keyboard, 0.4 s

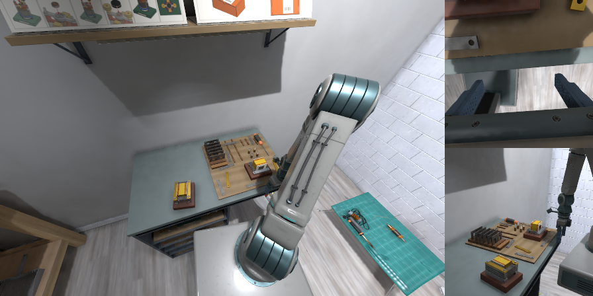R 286 726 377, -1 100 0, 95 1 31, 105. Base. Camera 749, 0 73 68, 100 0 0

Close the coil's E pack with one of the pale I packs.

> a32 r17 w9 e1
